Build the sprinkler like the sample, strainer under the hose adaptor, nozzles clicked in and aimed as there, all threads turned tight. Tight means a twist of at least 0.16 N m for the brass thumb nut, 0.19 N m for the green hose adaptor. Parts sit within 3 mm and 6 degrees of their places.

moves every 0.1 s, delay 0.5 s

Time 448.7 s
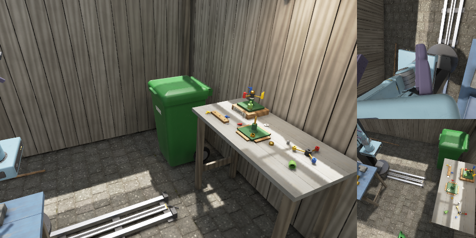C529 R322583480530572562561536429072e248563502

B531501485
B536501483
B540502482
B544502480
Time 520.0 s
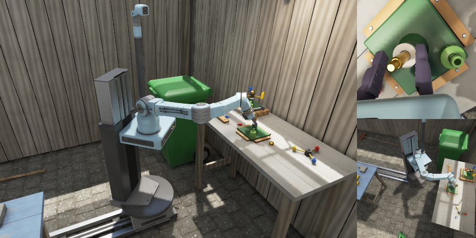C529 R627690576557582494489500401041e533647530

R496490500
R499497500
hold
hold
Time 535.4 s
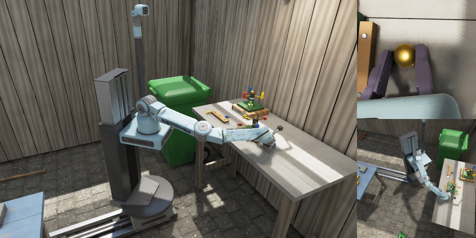C529 R648709546560566546561500421029e537680537

hold
hold
R500481500
R500461499
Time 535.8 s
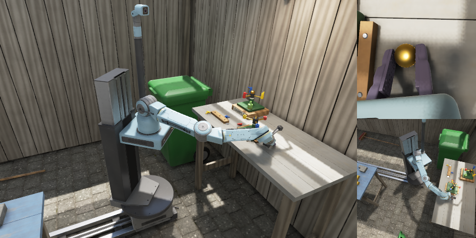C529 R648709546560566546561500421028e537680537

R500452500
R500454500
R500454500
R500457500
R501474500
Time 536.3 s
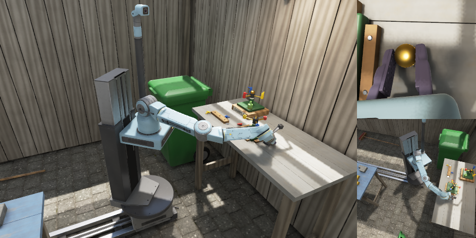C529 R648701546560566546561500421027e537675536

hold
R500500499
hold
R499498501
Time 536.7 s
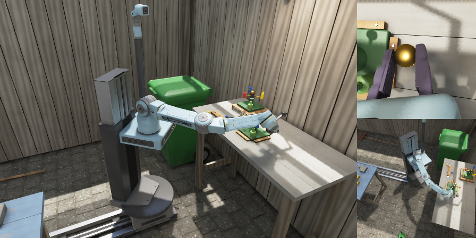C529 R648681546560566546561500421027e538663537

R497491506500502500500
R493483511500504500500e491501485
R488484518500506500500e486501478
R485492523500507501500e484501477
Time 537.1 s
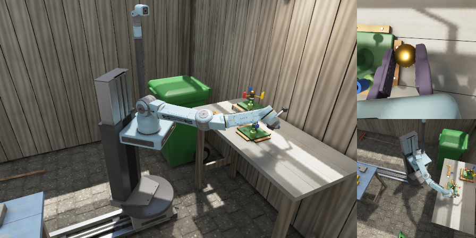C529 R648679546560565546561500421027e539661537

R483496525500508501500
R481497530500509500500
R478498534500511500500
R474500540500512500500e486485486
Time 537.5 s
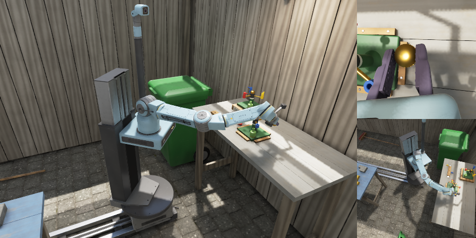C529 R645673551563566542556500417027e535661531

R472502543501513500500e491484492
R477504535501511500500e495485497
R489502517501506500500
R497500504
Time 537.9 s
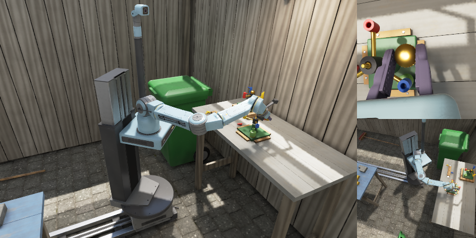C529 R636672565568566531542499409027e528658523

hold
hold
R500501499
R500503499499500500500
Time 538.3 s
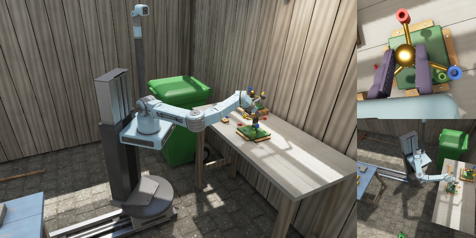C529 R629673577572565523530500405027e525653520

R500505499
R501506500
R500507500
R500507500
R500508500
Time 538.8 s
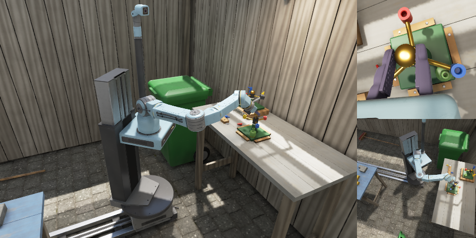C529 R629673577572565523530500405027e525653520

R500508500
R500505500
hold
hold
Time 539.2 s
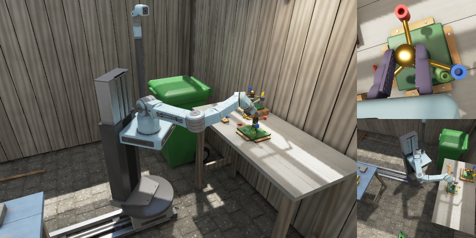C529 R629676577572566522530499405027e525654520

R499504499500508500500e501500501
R498504499500516500500e503494504
R498504499500519500500e505489507
R498504499500519501500e507486510
R498504499500519501500e509488512
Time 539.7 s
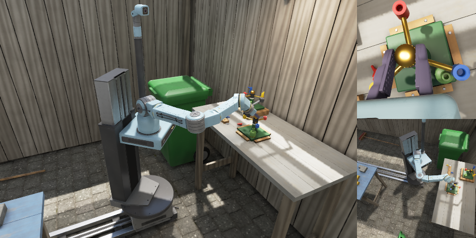C529 R629678577572565522530500405027e525655520

R498504499500519501500e509488513
R497504499500520501500e510487515
R498504499500518501500
R498504500500511501500
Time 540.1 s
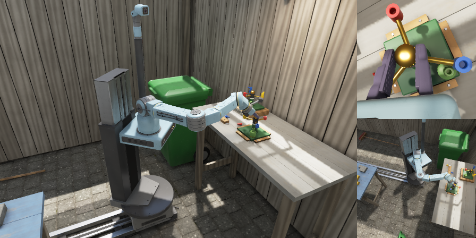C529 R628678576576565503504500400027e527651523

hold
R500504500
hold
R500504500500500501510
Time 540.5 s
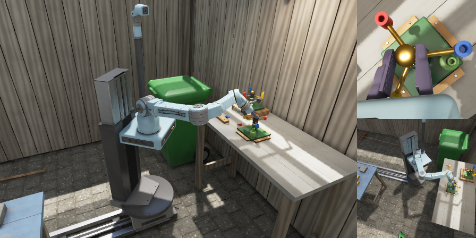C529 R627678576575565484479500402028e531645529

hold
hold
hold
R500500500
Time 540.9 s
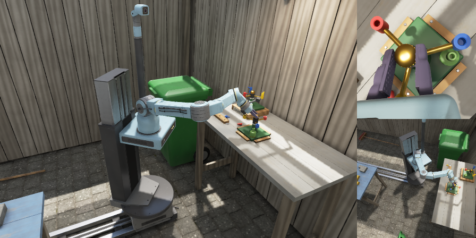C529 R627678576573565480473500404027e531644530

R500500499499499497500
R501501499498497493500
R501501499498495488500
R502500499498493484500e491523484
R502500499498492483500
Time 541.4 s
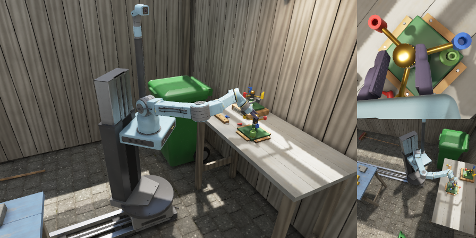C529 R627679576573565480473500404038e531644530

R502500499497492483496
R501500500497492483500
R501501501498493484500e491533488
R501500500499496490500
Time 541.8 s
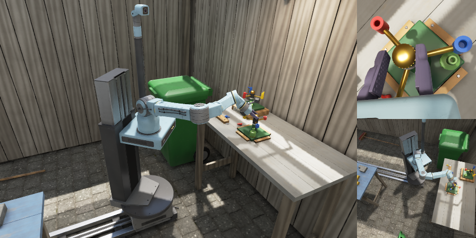C529 R627679576582555482479500402038e529650525

R500500500499498496500
hold
hold
R498500497
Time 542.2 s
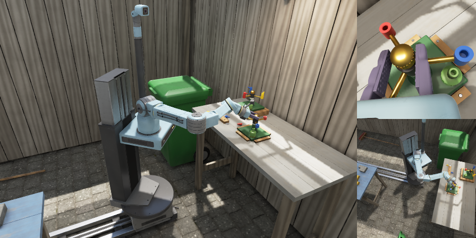C529 R628679575594532491490500400034e525662519

R496500495
R503500495
R513500497
R519500497
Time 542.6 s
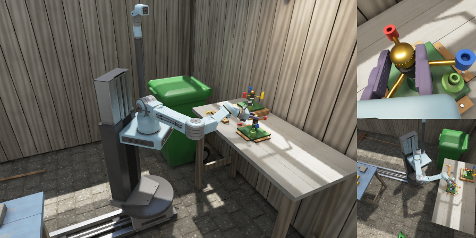C529 R628679575596526494493500400034e524664518

R519500497
R512500502
R504501507
R494501507
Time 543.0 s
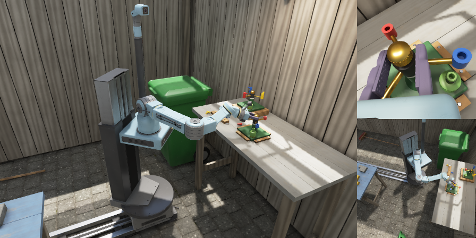C529 R628679575596526494494500400035e524664518

R486500504
R481500503
R482500502
R488500497
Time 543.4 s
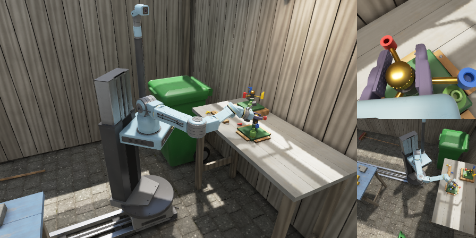C529 R634679575596526493493500400034e527664522

R496499493
R507500493
R515500496e506503505
R519501496
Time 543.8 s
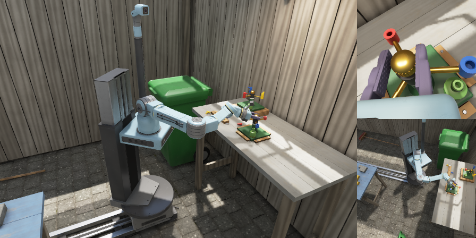C529 R629679576596526493493500400034e525664519

R518501497
R512500502
R505500506
R494499507
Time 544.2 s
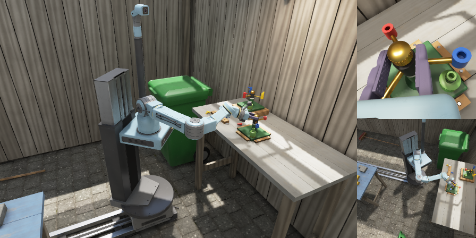C529 R628679575596526494494500400034e524664519

R485499505
R481499503
R482500502
R488500497
